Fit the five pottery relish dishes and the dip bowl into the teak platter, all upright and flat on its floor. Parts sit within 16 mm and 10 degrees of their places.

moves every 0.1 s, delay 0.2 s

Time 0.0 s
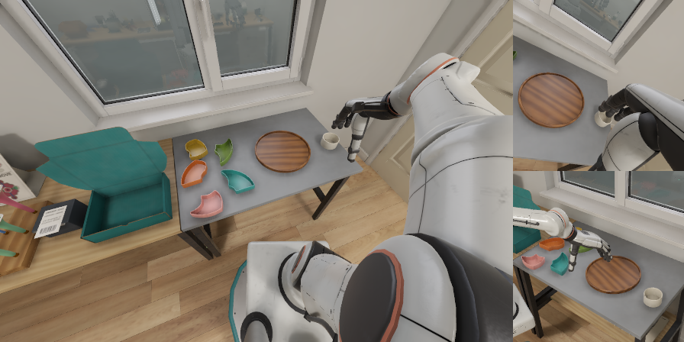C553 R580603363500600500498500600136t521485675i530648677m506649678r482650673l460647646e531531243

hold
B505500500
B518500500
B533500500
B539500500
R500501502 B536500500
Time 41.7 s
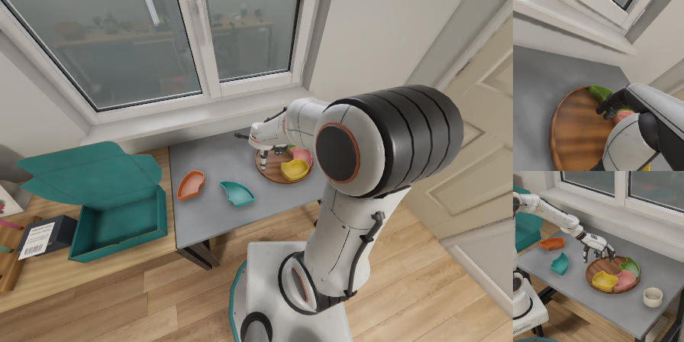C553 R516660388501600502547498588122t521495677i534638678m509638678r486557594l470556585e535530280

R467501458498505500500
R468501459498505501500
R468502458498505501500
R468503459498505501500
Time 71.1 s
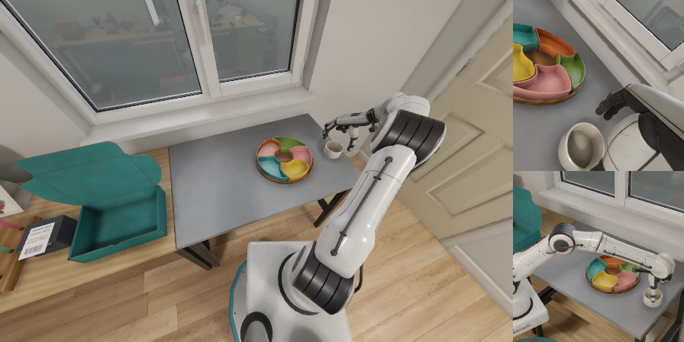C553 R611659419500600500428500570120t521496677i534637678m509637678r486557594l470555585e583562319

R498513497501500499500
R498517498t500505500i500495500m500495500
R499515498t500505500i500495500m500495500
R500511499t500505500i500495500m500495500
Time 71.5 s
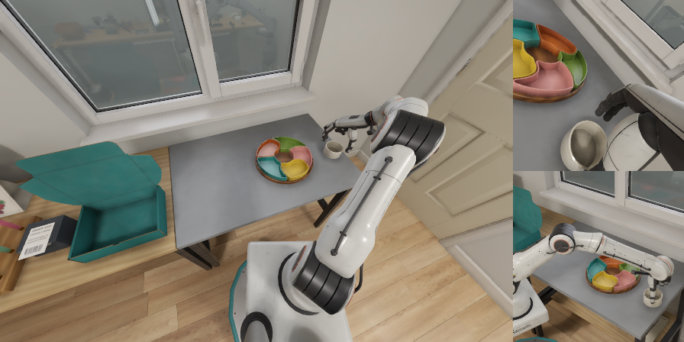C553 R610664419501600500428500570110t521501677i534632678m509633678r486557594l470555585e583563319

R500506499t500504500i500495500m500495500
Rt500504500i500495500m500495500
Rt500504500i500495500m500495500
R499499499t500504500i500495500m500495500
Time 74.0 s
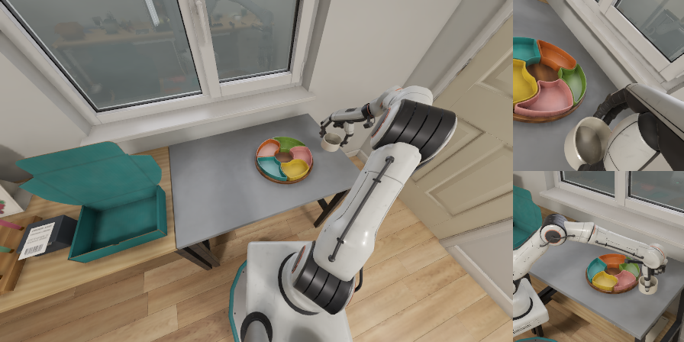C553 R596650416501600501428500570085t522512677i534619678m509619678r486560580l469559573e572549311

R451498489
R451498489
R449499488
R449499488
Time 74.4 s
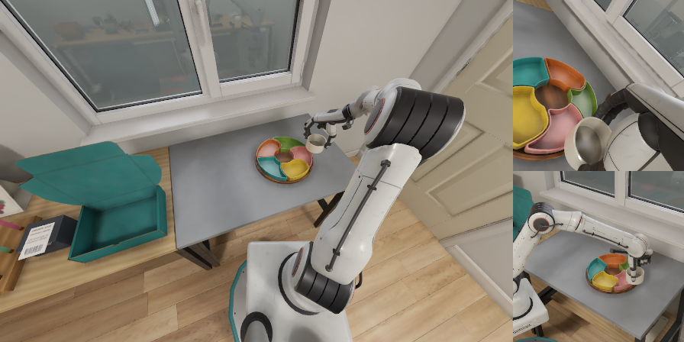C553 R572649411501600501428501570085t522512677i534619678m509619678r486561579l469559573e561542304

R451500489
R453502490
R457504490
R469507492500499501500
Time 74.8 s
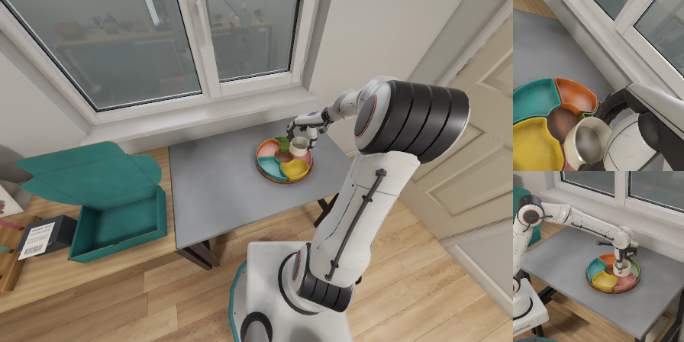C553 R552650406502600501428501570085t522512677i534619678m509619678r486561579l469559573e553537298

R482508495
R493505498
R499500499500500501500
R501498499
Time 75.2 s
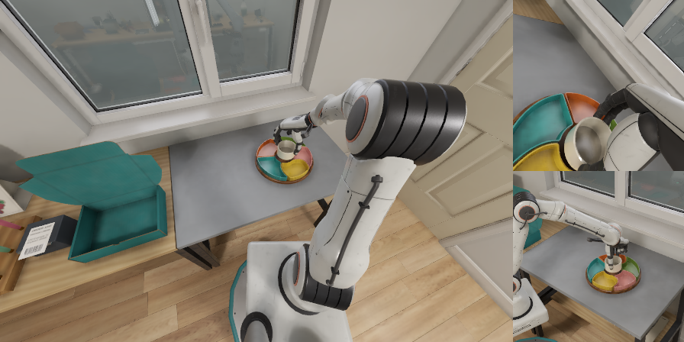C553 R540654404501600500428501569085t522512677i534619678m509619678r486561579l469559573e550536297

hold
hold
hold
hold
R501499499
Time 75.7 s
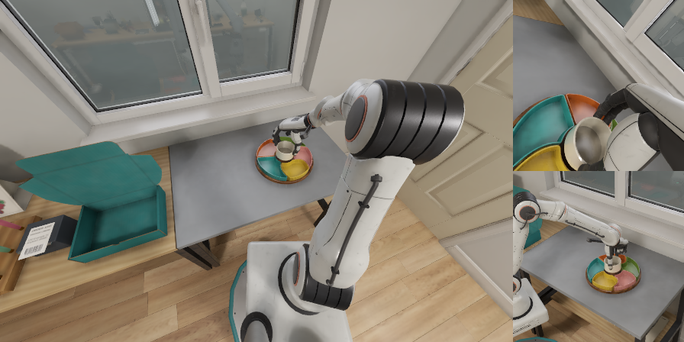C553 R540654404500600500428500569085t522512677i534619678m509619678r486561579l469559573e550536297

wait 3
R500499499
R500501501
R500503502
R500504501
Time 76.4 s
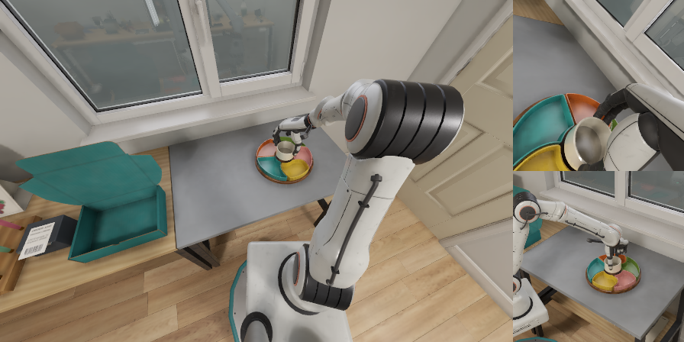C553 R540654404500600500428500569085t522512677i534619678m509619678r486561579l469559573e550536298

R500504499
R500504499
R500504499
R500504499
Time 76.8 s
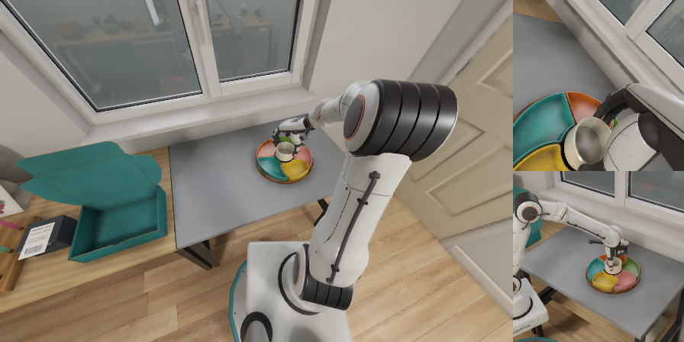C553 R540657405500600500428500569085t522512677i534619678m509619678r486561579l469559573e551537299

R501504498
R501504499
R500504499
R500504499
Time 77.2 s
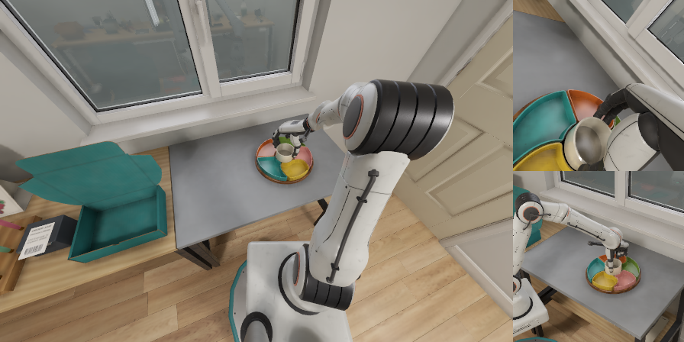C553 R540659404500600500428500569085t522512677i534619678m509619678r486561579l469559573e551538300

R500504499
R500504499
R500504499
R500504499
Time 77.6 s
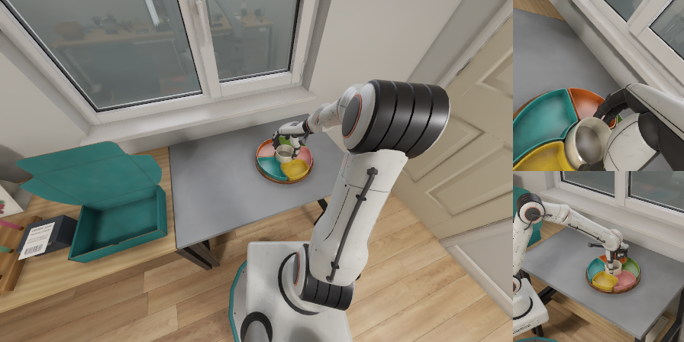C553 R540662404501600500428500569085t522512677i534619678m509619678r486561579l469559573e551538302

R500504499
R501504499
R501504499
R500504499
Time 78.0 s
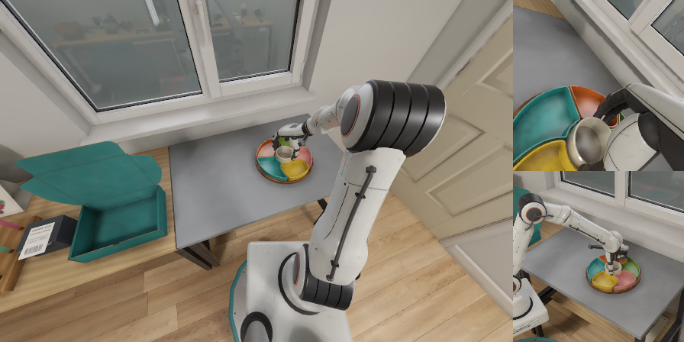C553 R540664404500600500428500569085t522512677i534619678m509619678r486561579l469559573e551539303

R500505499
R500498499
hold
R500499499
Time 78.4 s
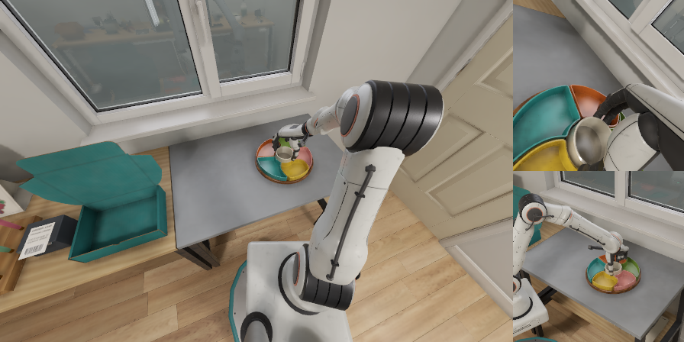C553 R540664405501600500428500569085t522512677i534619678m509619677r486561579l469559573e551539303

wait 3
R500499499t501519499i499490500m500491499
Rt500502500i500499500m500499500
Rt500499500i500501500m500501500
Rt500499500i500502500m500502500
Rt500499500i500502500m500502500
Rt500498500i500503500m500502500
Rt500493500i500508500m500508500r500499502l500499502
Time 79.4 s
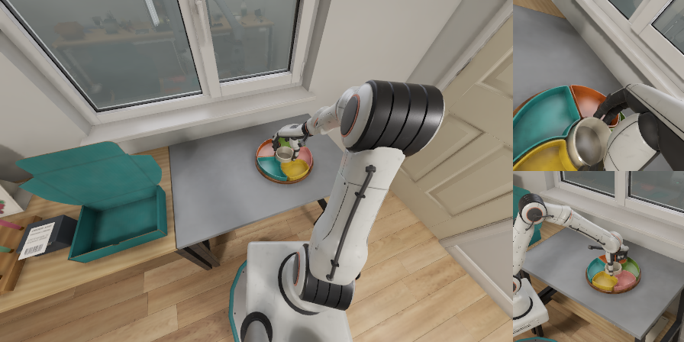C553 R540664405500600500428500569091t522509677i534622678m509622678r486561579l469559573e551539303

Rt500488500i499513500m500513500r500497509l500499505
Rt500485500i499516500m500517500r500499507l500498504
Rt500486500i499517500m500517500r500499504l501498508
Rt500486498i500513499m500515500r500497505
Ri500507499r500497505l500500504
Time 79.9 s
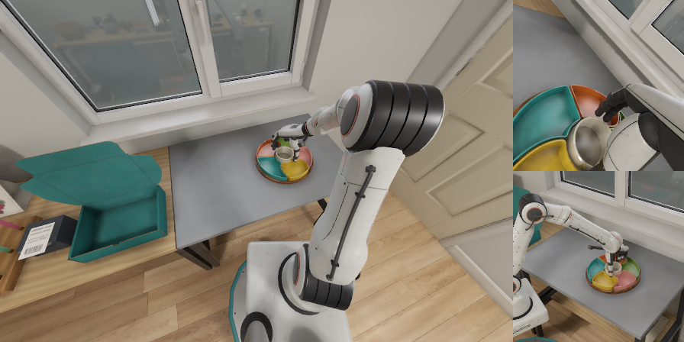C553 R540664405500600500428500569126t521493677i534641678m509640678r486559587l469557578e551539303

Ri500502499r500499506l500500503
Rr500500503
Rr500501502
Ri500501500l501499501
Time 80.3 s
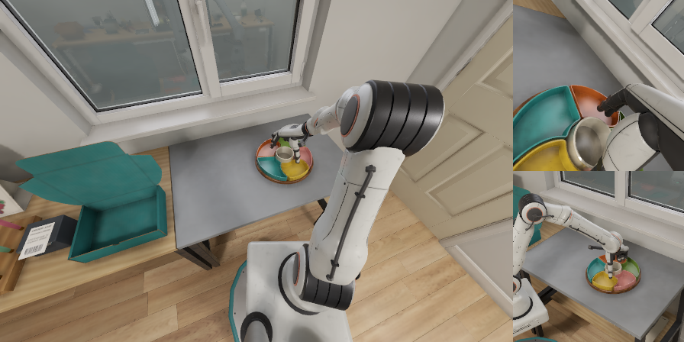C553 R540664405500600500428500569136t521484675i534647677m509649678r486556592l469556583e551539303

hold
hold
hold
hold
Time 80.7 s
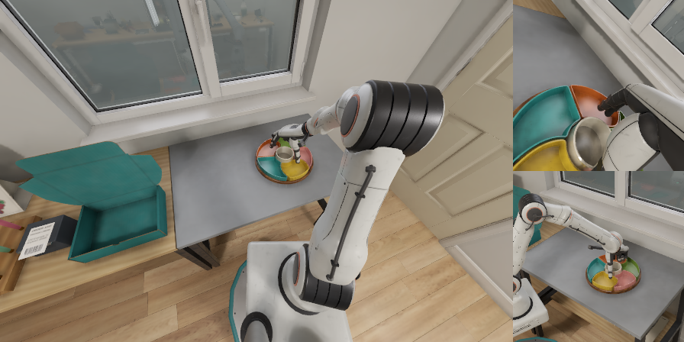C553 R540664405500600500428500569136t521484675i534649677m509649678r486557594l470555585e551539303

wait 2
R500496499
R500489499
R500477499
R500465498
R500457496
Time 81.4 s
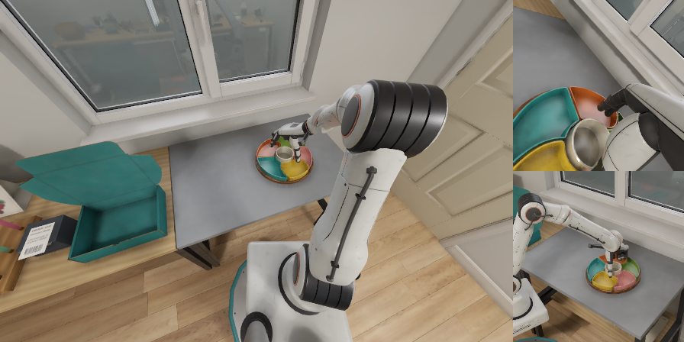C553 R540657404500600501428500569136t521484675i534649677m509649678r486557594l470555585e551538300

R500454491
R500458483
R501465472
R501477462
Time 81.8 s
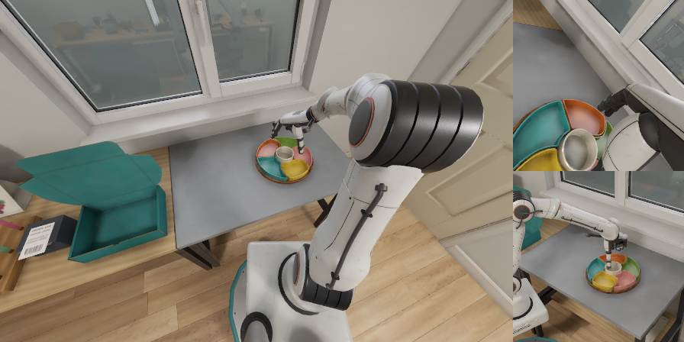C553 R540640401501600501428500569136t521484675i534649677m509649678r486557594l470555585e549533289

R501489457
R501497460
R500500470
R500501482
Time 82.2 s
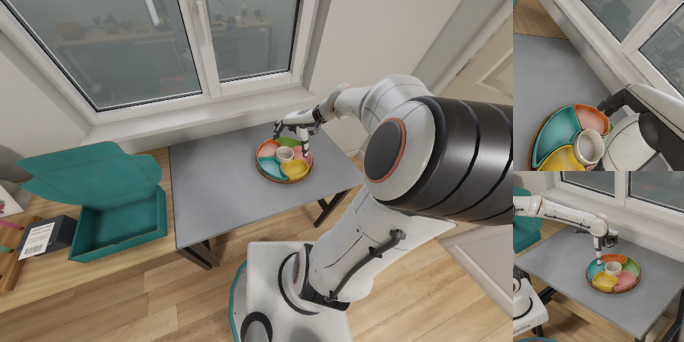C553 R541634384501600502428499569136t521484675i534649677m509649678r486557594l470555585e545529272

R500501492
hold
hold
hold
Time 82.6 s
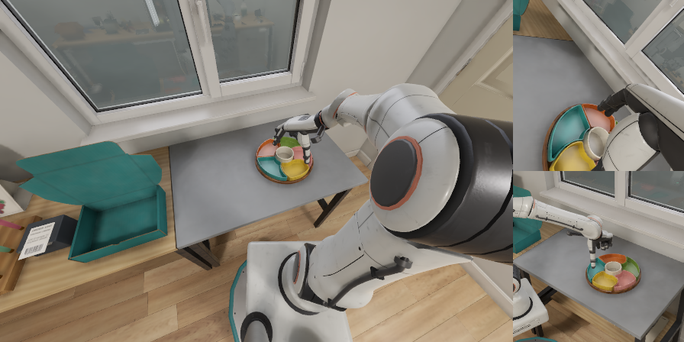C553 R541634380501600501428500569136t521484675i534649677m509649678r486557594l470555585e544529268

hold
hold
hold
hold
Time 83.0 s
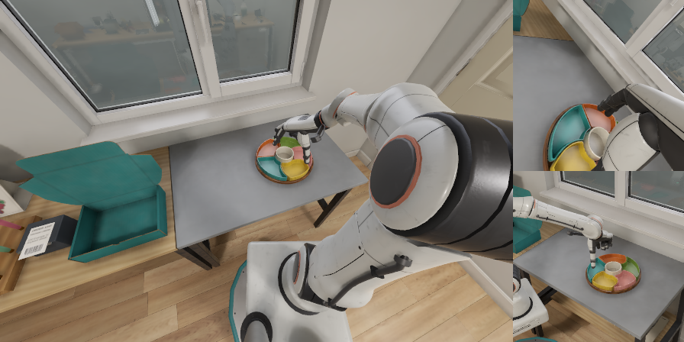C553 R541634380500600500428500569136t521484675i534649677m509649678r486557594l470555585e544529268

hold
hold
hold
hold
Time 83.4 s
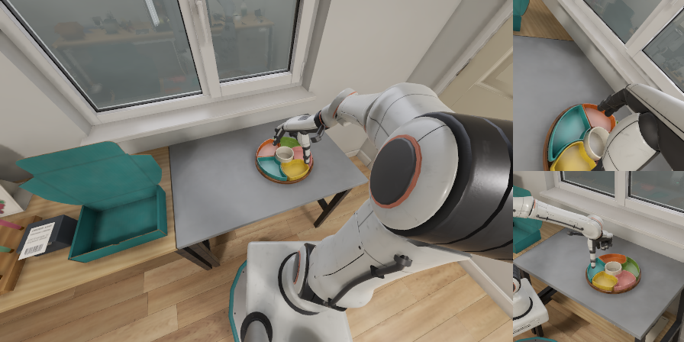C553 R541634380501600500428500569136t521484675i534649677m509649678r486557594l470555585e544529268

hold
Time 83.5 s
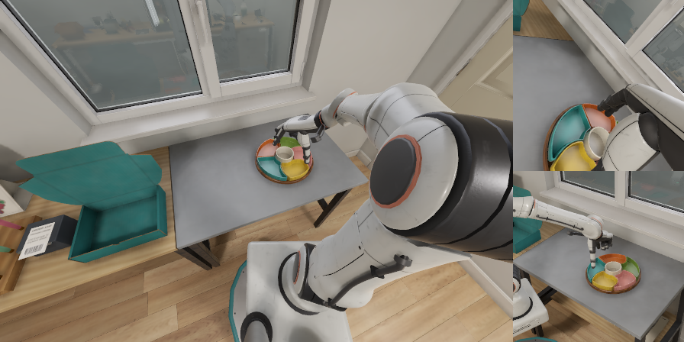C553 R541634380501600500428500569136t521484675i534649677m509649678r486557594l470555585e544529268

hold
hold
hold
hold
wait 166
done
